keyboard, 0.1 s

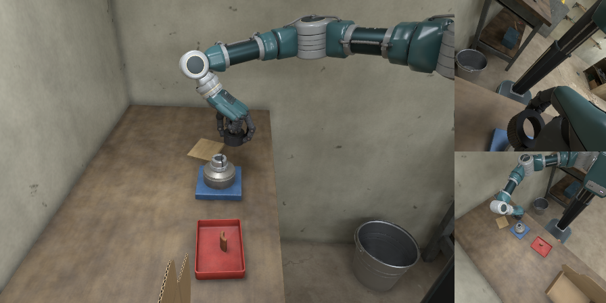R 23 484 746, 1 100 0, 95 -1 -31, 52, tips 15 14 124, 24 80 125, 7 81 125, -10 43 56, -22 42 51. Base. Camera 1486, 0 59 81, 100 -1 0

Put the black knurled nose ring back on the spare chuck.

> a10 f4 s12 q3 x14
